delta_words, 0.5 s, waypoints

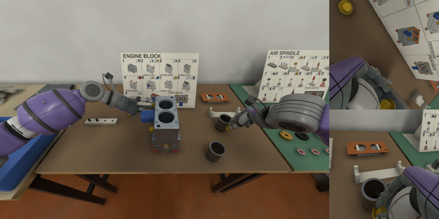R 284 375 276, -34 94 8, 60 15 78, 7, tips 15 37 124, 24 58 125, 5 59 125, -10 43 55. L -56 325 355, 100 0 1, 0 -97 -26, 38, tips 15 -20 124, 24 -73 125, 6 -74 125, -10 -40 66. Base. Head 0 45. Camera 1265, 0 71 71, 100 0 0

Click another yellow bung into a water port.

R left 50 up 20 away 20 tipaway 6 ccw 6 tipleft 20 close 7t503522491i498488495m500490495r500499501 L right 2 tipaway 0t500500500i500501500m500500500r500500500 B499500500 E500500
